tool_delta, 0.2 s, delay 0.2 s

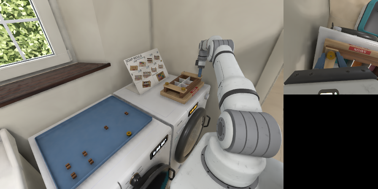R 439 466 969, 0 100 0, -39 0 -92, 36. Base. Camera 1424, -4 54 84, 100 7 0

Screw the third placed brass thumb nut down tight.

R500500500500500498464 B500500500
